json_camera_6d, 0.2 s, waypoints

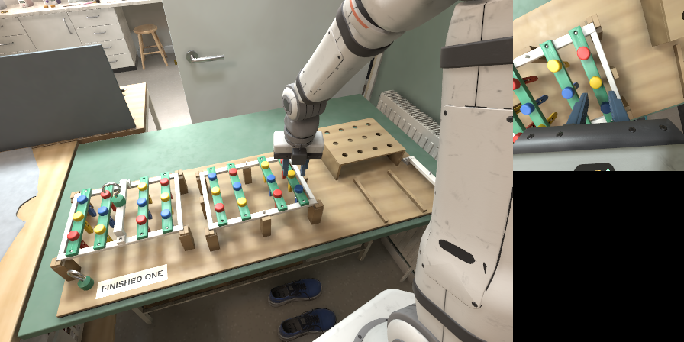R 98 -1 693, 2 61 79, 100 0 -3, 33. Base. Camera 632, -3 -71 -70
{"arm": {"position": [0.098, -0.001, 0.693], "rotation": [0.023, -0.789, 0.614, 0.999, 0.003, -0.034], "gripper": 0.033}, "base": [0.000, 0.000, 0.000]}

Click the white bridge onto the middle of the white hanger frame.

{"arm": {"position": [0.173, -0.012, 0.700], "rotation": [-0.029, -0.776, 0.630, 0.999, -0.039, -0.002], "gripper": 0.033}, "base": [0.000, 0.000, 0.000]}
